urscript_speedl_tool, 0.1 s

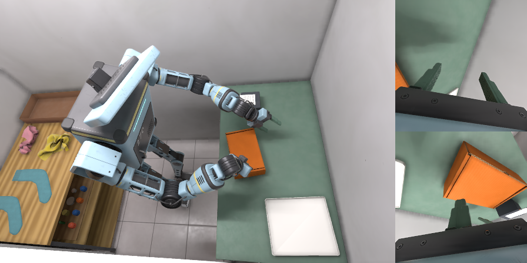R 27 1065 409, 34 88 33, -72 1 69, 0. L 181 1083 613, 72 67 -18, 67 -74 -3, 80. Base. Camera 1229, -16 85 49, 98 19 0

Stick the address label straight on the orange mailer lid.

speedl(in_tool([0.000, 0.000, 0.000, 0.00, 0.00, 0.00]), a=5) # right
rq_move(254) # right
speedl(in_tool([0.000, 0.000, 0.000, 0.00, 0.00, 0.00]), a=5) # left
rq_move(71) # left
set_base([0.000, -0.010, 0.03])
